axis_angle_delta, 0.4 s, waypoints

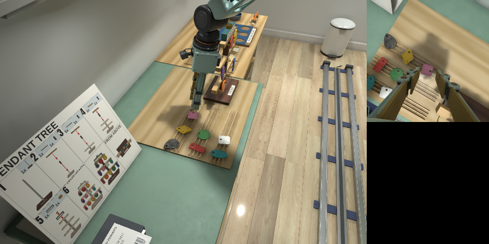R 929 -129 951, 11 7 -99, 58 -82 0, 50. Base. Camera 479 644 1656, 40 -61 -68, -84 -55 0

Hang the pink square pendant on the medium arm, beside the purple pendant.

position: 0.4 0.5 -2.1; rotation: -0.29 0.52 -0.80 12.2
base: 0.0 0.0 0.0
